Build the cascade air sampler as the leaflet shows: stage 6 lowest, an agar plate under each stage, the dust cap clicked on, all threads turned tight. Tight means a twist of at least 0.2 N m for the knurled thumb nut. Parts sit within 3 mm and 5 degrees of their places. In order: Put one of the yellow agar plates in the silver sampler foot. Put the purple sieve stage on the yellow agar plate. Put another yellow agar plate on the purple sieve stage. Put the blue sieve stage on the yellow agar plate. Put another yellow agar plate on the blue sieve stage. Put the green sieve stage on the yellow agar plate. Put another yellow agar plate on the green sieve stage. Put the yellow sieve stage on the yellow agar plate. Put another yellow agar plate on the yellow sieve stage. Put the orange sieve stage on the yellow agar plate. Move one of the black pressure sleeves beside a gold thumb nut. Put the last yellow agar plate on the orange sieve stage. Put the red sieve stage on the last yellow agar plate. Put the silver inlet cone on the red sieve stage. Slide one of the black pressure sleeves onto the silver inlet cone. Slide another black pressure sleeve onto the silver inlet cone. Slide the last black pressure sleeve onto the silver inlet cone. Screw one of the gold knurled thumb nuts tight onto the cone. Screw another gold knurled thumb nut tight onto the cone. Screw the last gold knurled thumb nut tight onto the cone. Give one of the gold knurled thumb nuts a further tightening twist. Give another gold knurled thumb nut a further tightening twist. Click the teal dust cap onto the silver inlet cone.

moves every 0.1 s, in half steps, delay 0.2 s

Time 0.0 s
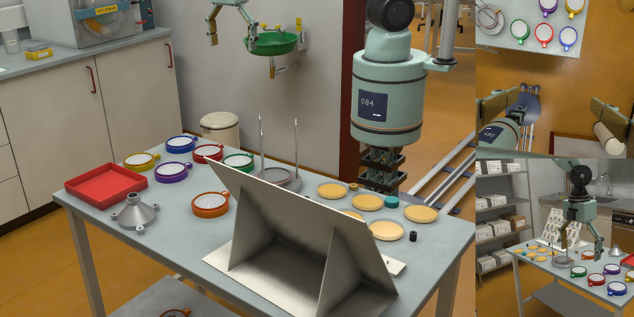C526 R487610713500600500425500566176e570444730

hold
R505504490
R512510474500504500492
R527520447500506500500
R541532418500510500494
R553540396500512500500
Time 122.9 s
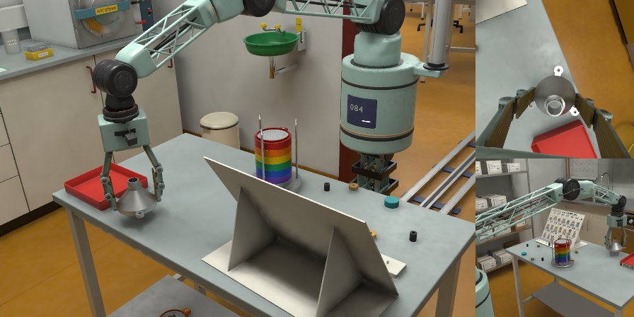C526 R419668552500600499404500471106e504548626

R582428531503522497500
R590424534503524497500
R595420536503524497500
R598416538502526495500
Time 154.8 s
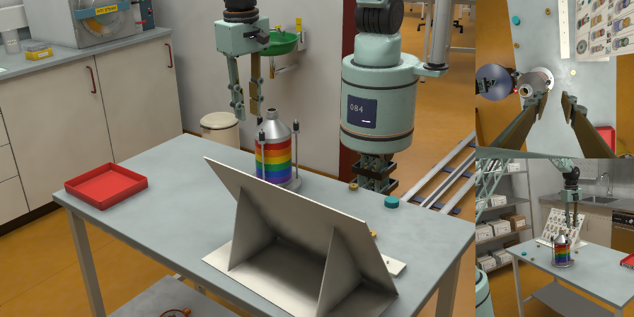C526 R497620572501600502420502440041e558466648

R475600413494488502500
R480606424493490503500
R484616446493494503500
R490624468
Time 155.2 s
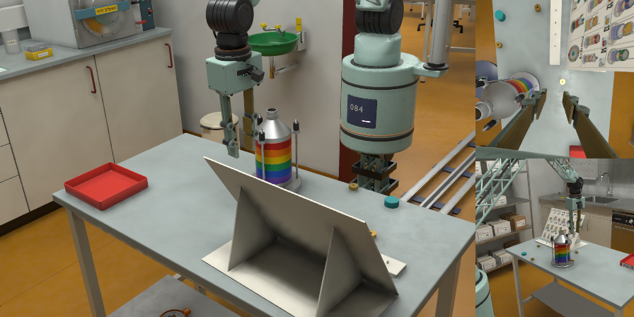C526 R492636555502600503425503434045e549484630

R497614486
R500596496
R501566502
R501544502497500503500
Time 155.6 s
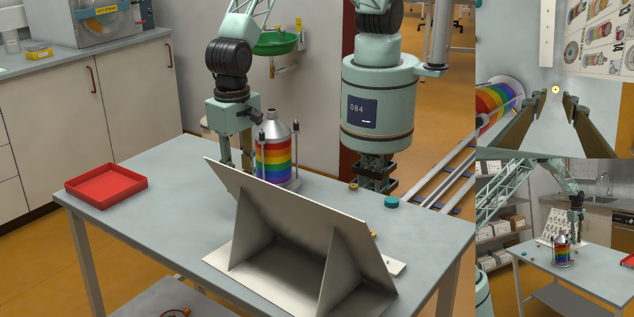C526 R490662547501600502426502432045e543500619

R500520500
hold
hold
R500500500
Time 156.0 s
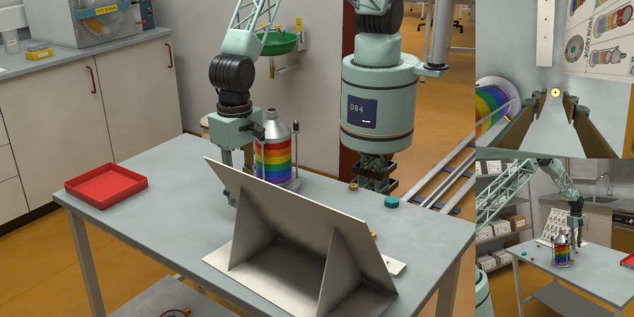C526 R490670547500600500426500432045e541505617

R500504500
R497516499
R497530497
R497540497
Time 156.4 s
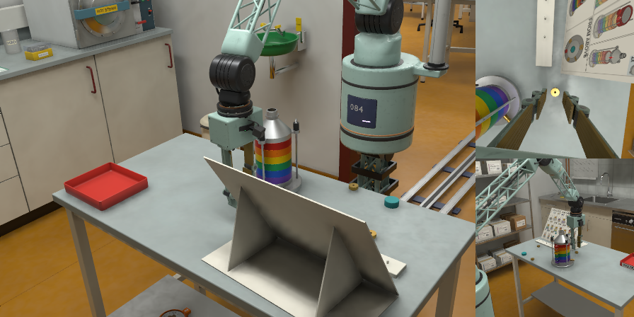C526 R490670547500600500426500432045e541505617

R499540498
R500532500
R500522500500500500471
R500510500
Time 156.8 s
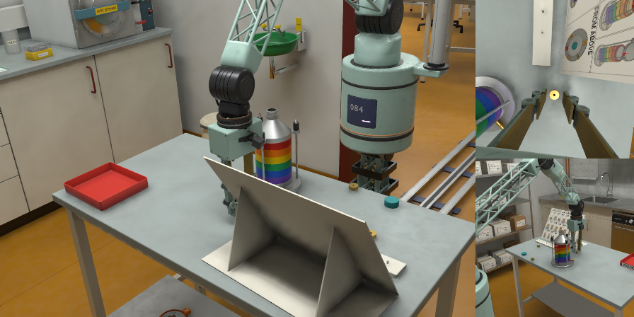C526 R489678547500600500426500432045e539510615

hold
R500500500
hold
hold
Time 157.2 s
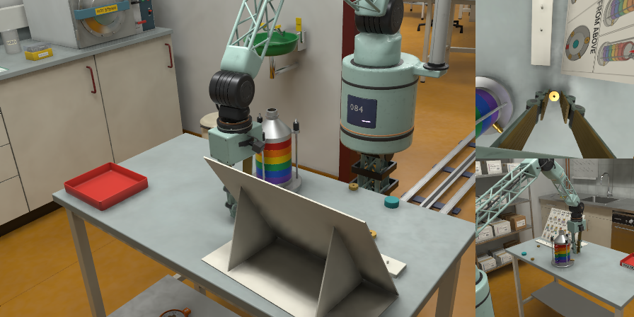C526 R489679547500600500426501432025e539512614

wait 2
R500486500
R500468500
R501444502
R501428504500494500500
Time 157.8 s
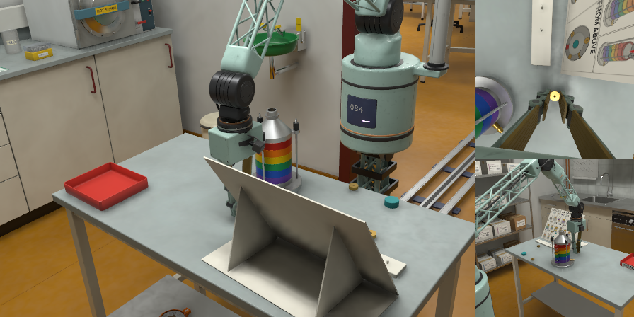C526 R489679547500600500426500432024e539511614

R505412509500474500500
R509404514502450499500
R512398519502434499500
R512394521504426499500
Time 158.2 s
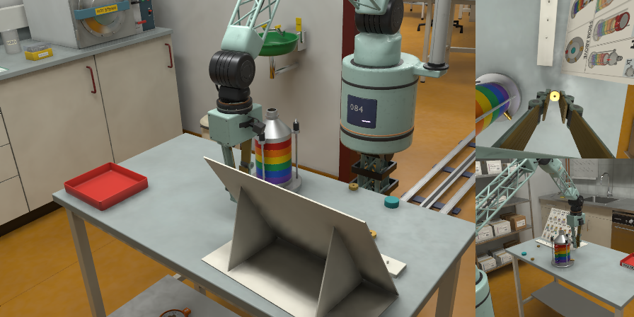C526 R490665548499600499432499427024e542501619

R516392524503424497500
R519398527503422497500
R522408536503422497500
R528422545504424499500
